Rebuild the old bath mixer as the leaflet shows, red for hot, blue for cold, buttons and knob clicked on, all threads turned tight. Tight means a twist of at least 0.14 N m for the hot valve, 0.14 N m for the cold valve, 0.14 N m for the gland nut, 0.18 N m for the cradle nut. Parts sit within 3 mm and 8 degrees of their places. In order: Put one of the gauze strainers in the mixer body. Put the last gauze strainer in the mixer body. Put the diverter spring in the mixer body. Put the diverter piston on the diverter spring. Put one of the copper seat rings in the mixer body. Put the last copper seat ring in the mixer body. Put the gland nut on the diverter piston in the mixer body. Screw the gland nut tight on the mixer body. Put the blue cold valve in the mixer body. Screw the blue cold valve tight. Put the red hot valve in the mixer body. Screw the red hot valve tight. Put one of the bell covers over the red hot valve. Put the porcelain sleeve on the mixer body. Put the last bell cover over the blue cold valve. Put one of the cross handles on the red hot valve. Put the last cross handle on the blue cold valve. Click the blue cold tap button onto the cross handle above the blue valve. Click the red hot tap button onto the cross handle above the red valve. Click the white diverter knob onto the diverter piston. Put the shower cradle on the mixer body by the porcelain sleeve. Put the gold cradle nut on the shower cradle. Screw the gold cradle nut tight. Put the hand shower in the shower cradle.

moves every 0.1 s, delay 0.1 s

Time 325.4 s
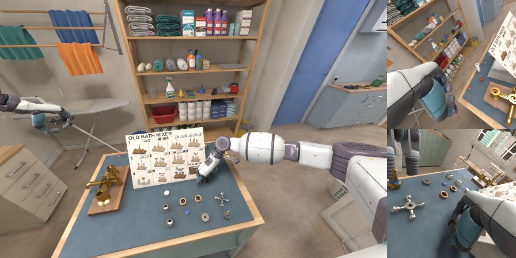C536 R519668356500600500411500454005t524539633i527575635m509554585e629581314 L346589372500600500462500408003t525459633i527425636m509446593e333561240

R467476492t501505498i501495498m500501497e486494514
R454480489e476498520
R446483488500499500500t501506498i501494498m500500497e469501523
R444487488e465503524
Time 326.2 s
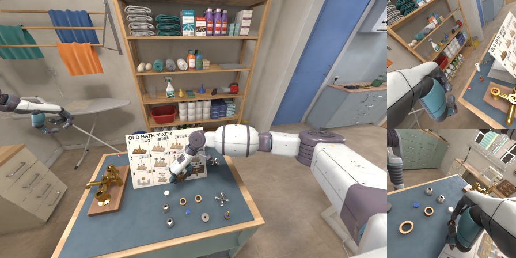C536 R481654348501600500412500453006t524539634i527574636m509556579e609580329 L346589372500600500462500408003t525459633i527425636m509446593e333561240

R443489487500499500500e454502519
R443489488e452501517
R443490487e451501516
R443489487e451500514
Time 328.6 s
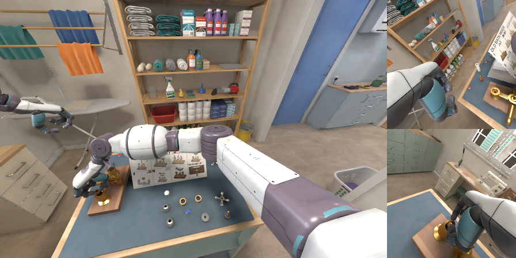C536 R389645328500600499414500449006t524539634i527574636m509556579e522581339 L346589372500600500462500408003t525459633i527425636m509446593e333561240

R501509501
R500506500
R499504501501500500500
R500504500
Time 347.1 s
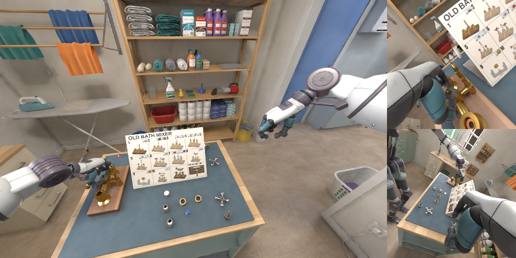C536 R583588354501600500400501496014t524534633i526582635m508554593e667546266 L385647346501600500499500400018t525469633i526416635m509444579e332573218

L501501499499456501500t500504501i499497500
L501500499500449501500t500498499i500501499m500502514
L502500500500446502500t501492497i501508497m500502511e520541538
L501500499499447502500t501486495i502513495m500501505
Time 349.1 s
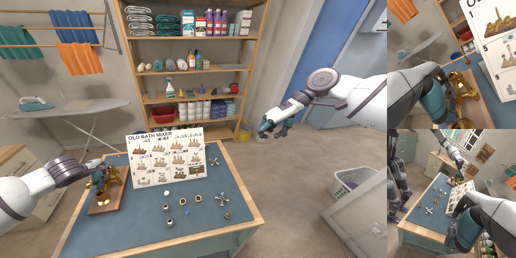C536 R583588355501600500400501496014t524534633i526582635m508554593e667546267 L385648346502600500548499412022t523473633i526414635m509446584e335581223

L502501498499452502500t501500500i500504500
L501500500499470502500t500498500i500501500
L500499501499497502500t501494498i501505498m500500499e502501508
L499500500499527502500t501488497i502509496m500500496
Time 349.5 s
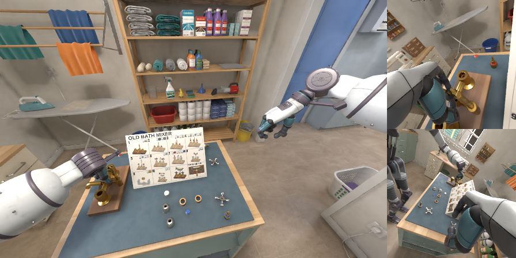C536 R583589355501600499400501496014t524534633i526582635m508554593e667546266 L386648346502600501586499449019t524472634i526417635m509446593e342595235

L498499500500547501500t501485495i502513494
L497499500500555500500i502512495m500500496
L498499501500554499500t500493498i501507498m500500499
L498499501501548498500t499500500i500501500m500500502
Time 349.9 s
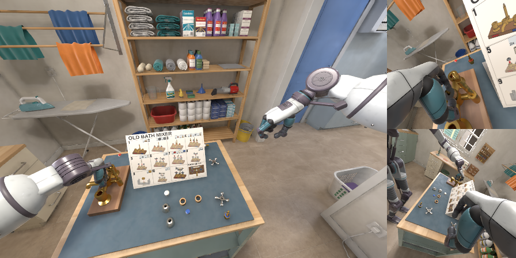C536 R583588355501600500400501496014t524534633i526582635m508554593e667546267 L386648346499600499540499408016t525469633i526418635m509446588e336584226

L498499501501539498500t499502500i500500499
L498499501501524498500t499502500
L498500501501507498500t499502500i500500499
L499500499500485499500t500502500i500499500e500501502
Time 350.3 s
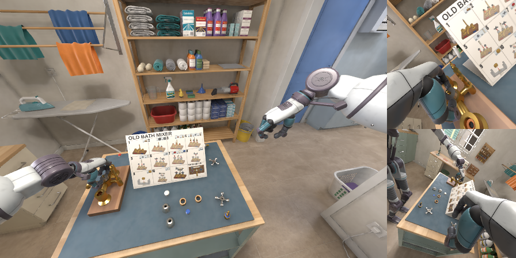C536 R583589355501600500400501496014t524534633i526582635m508554593e667546266 L386647347499600500495500400018t525471634i526417634m509446590e333575219

L500500498500468500500t500503499i500497500
L501500499500456500500t500502499
L500499499500449501500t500498500i500499501m500500503
L501500499500445501500t499494501i499499501
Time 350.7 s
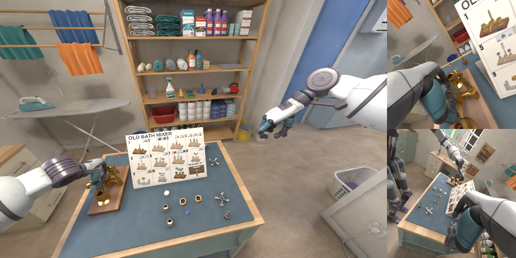C536 R583588355501600500400501496014t524534633i526582635m508554593e667546267 L385647346501600500531499405022t525473633i526415634m509446590e334579222

L501500499500446502500t499493501e524542543
L502500499499461502500t500499500i500501500
Lt501496498i501505498m500500498
L499500501499513502500t502491496i502510496m500501496
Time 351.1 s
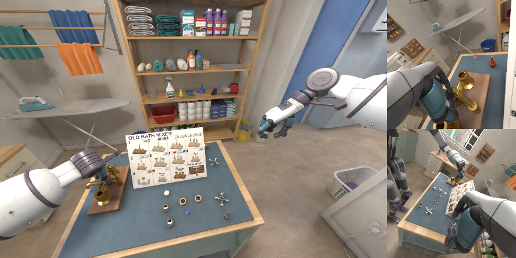C536 R583589355501600500400501496014t524534633i526582635m508554593e667546266 L386647345502600501586499449019t523470634i525415635m509446593e341593235

L498500502500539501500t502487495i502512495
L497499501500553501500m500500496
L498499501500555499500t501486496i501511497m500500496
L498499501501551499500m500500496
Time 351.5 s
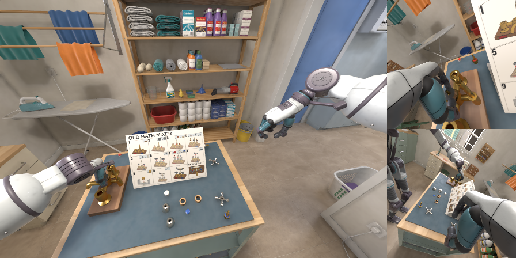C536 R583588355501600500400501496014t524534633i526582635m508554593e667546267 L386648346499600499548500412015t525468633i526418634m509447588e337586228

L499500502501545498500i502512496m500500496
L499500502501532498500m500500496e493479489
L498500501501517498500
Lt500487495m500500496
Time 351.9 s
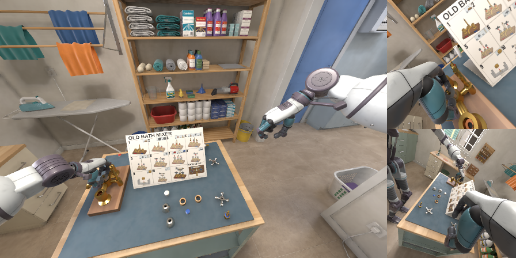C536 R583589355501600500400501496014t524534633i526582635m508554593e667546267 L386647347499600500496500400015t525468633i526418635m509446583e333575220

L498500501500502499500
hold
Lm500498498
hold
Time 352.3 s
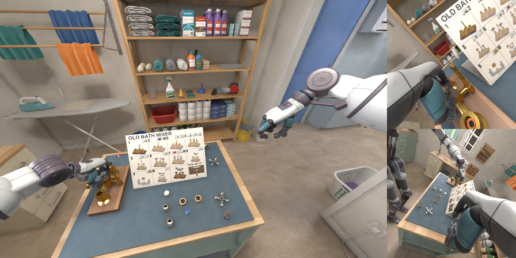C536 R583589355501600500400501496014t524534633i526582635m508554593e667546267 L386647347500600500493500400015t525468633i526418635m509445579e332573219

L500500500
hold
hold
hold
L500500500
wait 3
L499500500500499500500t500489496i502511496
L498500500500498500500t500495498i501505498
L498500501500498500500t500501500i499500500
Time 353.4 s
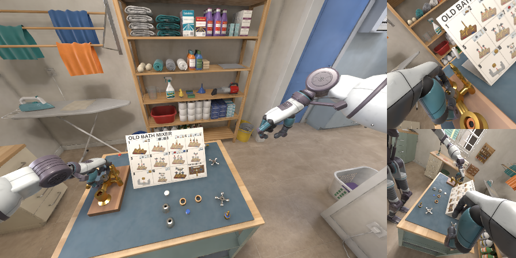C536 R583589355501600500400501496014t524534633i526582635m508554593e667546266 L386647346500600501494501400016t525468633i526418635m509444579e332573219

L498500501499495500500i500499500
L498500500499482500500t500501500i500499500
L499500499500468500500t500501500i500499500
L500500499500457500500t500502500i500498500
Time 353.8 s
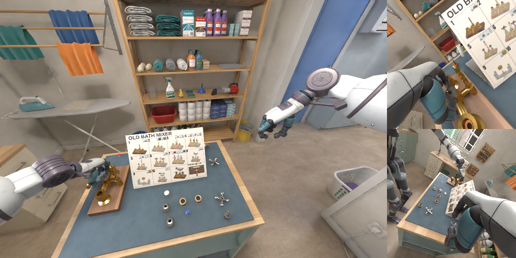C536 R583588355501600500400501496014t524534633i526582635m508554593e667546267 L385647346500600500504500400018t525469634i526417635m509444579e333575219

L500500499500450501500t500498499i500501500m500501514
L501499499500446501500t500491497i501507498m500501512e519540538
L501499499499447502500t501486495i502512495m500500506
L501499500499462502500t502484495i502512495m500500496
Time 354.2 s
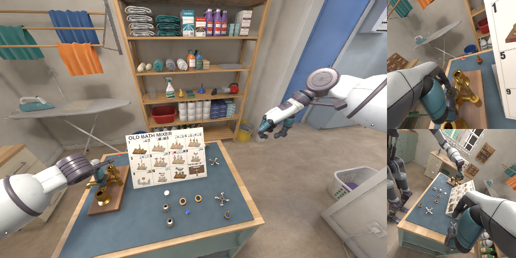C536 R583588355501600500400501496014t524534633i526582635m508554593e667546267 L385647345502600501572499430016t523469633i526419635m509446590e337586228

Lm500500496
L500499503499513502500t504484495i502510496m500500496
L499499504499539501500m500500496
L499499504500553500500e479458464
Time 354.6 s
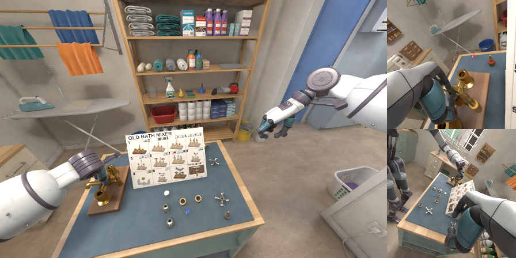C536 R583588355501600500400501496014t524534633i526582635m508554593e667546266 L385647345501600500582499443015t522468634i526419634m509446585e341593234

L500500504500556499500t503488496i501509497e480456464
L502500504501552499500t500496499i500504499m500500501e486463473
L503500503501546499500t499501500i500501500m500500502
L502499502501532498500i501500500
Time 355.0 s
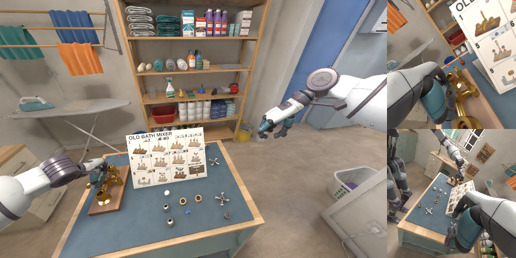C536 R583589355501600500400501496014t524534633i526582635m508554593e667546267 L385648346499600499515500401015t522467634i526418635m509446582e334578222

L501500501501515498500t500502500i500500499
L501500500500493499500i500499499
L501500499500475500500t501503500i500498499
L500500499500460500500t501504500i500497500
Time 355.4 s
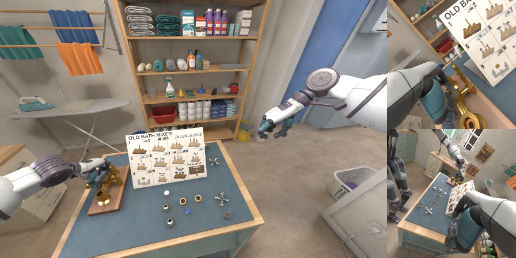C536 R583589355501600500400501496014t524534633i526582635m508554593e667546267 L385648347500600500504500400018t521470634i526417634m509446584e333574219

L499499499500451500500t501504500
L500499499500446501500t503494498i500504499m500500508e516537533
L500499499500444502500t503486496i501510497m500500504
L500499499500453503500t502497500i500502501m499500508
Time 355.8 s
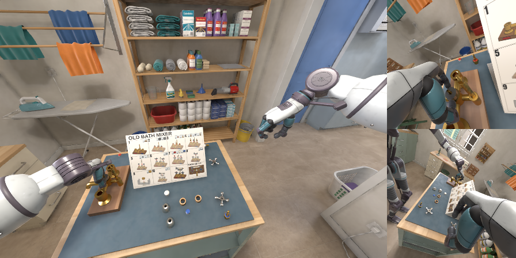C536 R583589355501600500400501496014t524534633i526582635m508554593e667546267 L385648346502600500565499424019t523470633i526417634m509446588e336585226

L500499500499472503500t501500500
L499499501499500502500t501495498i500503499m500500501
L498500502499529501500t501488496i501510496m500500496
L497500502500548501500t501487496i502512495e478460465
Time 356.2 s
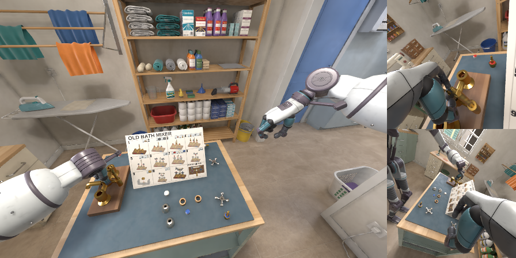C536 R583589355501600500400501496014t524534633i526582635m508554593e666546266 L386648345501600500581499442016t524469633i526418634m508446592e341594235

L497499502500556500500m500500496
L498499502501554499500t501494498i501505498m500500499
L499499502501548498500t500501500i500500499m500500502
L499499502501537498500i500499500m500500503
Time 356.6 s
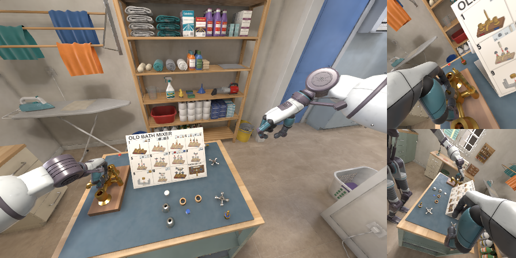C536 R583589355501600500400501496014t524534633i526582635m508554593e667546267 L386648346499600499521499402015t525468633i526418634m508446587e334579223

L499499502501522498500t499502500
L499499501501502499500
L498500499500481499500t499502500i500499500
L499500499500466500500t499502500i499498500
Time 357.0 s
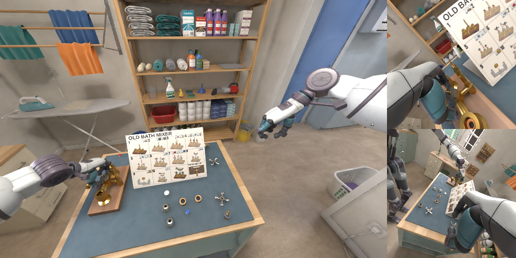C536 R583589355501600500400501496014t524534633i526582635m508554593e667546267 L386647347500600500500500400018t524470633i526417634m508446590e332574219

L499500499500455500500t500502499e508524518
L500500499500448501500t500498500i500499501m500500503
L500499499500444502500t500495500
L501499499500448502500e523541542
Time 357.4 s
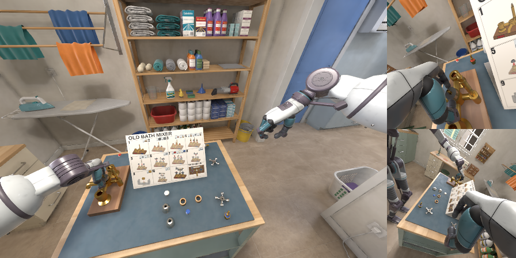C536 R583589355501600500400501496014t524534633i526582635m508554593e667546267 L385647346502600500551499414021t524472633i525415635m508446591e335583225

L501499499499465502500t501499499i500502499
L500499500499488502500t502495498i501506497m500500497
L498500502499518502500t502490497i502511496m500501496
L498500502499542501500t502487496i502511496
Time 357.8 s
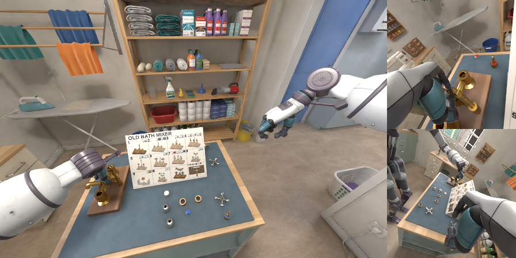C536 R583588354501600500400501496014t524534633i526582635m508554593e667546266 L386647345501600501584499446017t523470633i526417634m508446591e341593235

L498499502500554501500m500500496
L499500502500556499500t501485496i501511497m500500496
L499500502501551499500i502512496m500500496e486462473
L499500502501543498500m500500496
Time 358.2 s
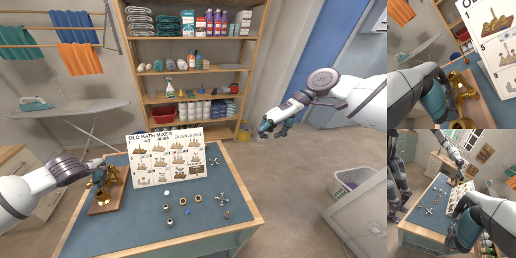C536 R583588355501600500400501496014t524534633i526582635m508554593e667546267 L386647346499600499527499404015t524468633i526418634m508446586e335581224

L499500501501528498500m501500496
L499500501500514498500
L499500501500505499500m500500497
hold
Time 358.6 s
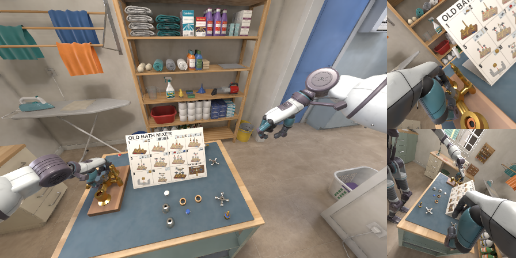C536 R583589355501600500400501496014t524534633i526582635m508554593e667546267 L386647346500600500493500400015t524467633i526418635m509447582e332573219

Lm500499498
hold
Lm500498498
Lt500493498i501507498m500500499
L499500500500499500500t500499500i500501500m500501501
L499501500500498500500t500501500i500499500
L499501501500497500500
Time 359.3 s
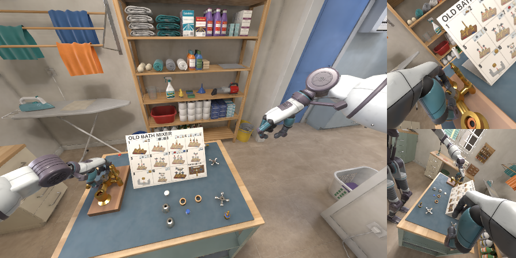C536 R583588355501600500400501496014t524534633i526582635m508554593e667546267 L386647346500600500493500400016t524468634i526418635m509446579e332573219

L499501501500489500500t500501499i500499499
L499501500499475500500t500501500i500499500
L500501499499462500500t500504500i500497500
L500500499500452501500t500504500
